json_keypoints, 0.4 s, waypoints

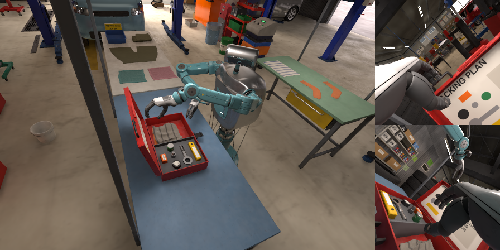R 450 99 187, 50 50 -70, 50 50 71, 50, tips 15 14 124, 21 79 125, 4 79 125. L 743 292 425, 43 0 -91, -90 4 -42, 45, tips 15 -17 124, 21 -76 125, 4 -77 125. Base. Camera 884 980 1030, -32 -66 -68, -93 35 9
{"right": {"points": [389.3, 38.6, 272.0, 432.1, 81.2, 162.6, 467.0, 116.2, 212.3], "thumb": [14.6, 14.2, 124.2], "index": [20.9, 79.3, 125.1], "middle": [3.9, 79.3, 125.4]}, "left": {"points": [691.9, 292.9, 533.1, 713.6, 293.6, 410.8, 772.1, 291.1, 438.2], "thumb": [15.3, -17.0, 124.0], "index": [21.4, -76.3, 125.2], "middle": [3.9, -76.9, 125.2]}, "base": [0.0, 0.0, 0.000]}

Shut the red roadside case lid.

{"right": {"points": [389.7, 38.0, 271.8, 432.2, 80.6, 162.2, 467.4, 115.7, 212.0], "thumb": [14.5, 13.4, 124.0], "index": [20.9, 80.9, 124.8], "middle": [4.4, 79.4, 124.7]}, "left": {"points": [698.5, 313.1, 565.9, 724.4, 313.3, 444.3, 782.2, 313.2, 474.0], "thumb": [15.2, -16.4, 124.3], "index": [21.4, -76.2, 125.2], "middle": [4.3, -76.8, 124.8]}, "base": [-0.1, -0.4, 0.000]}
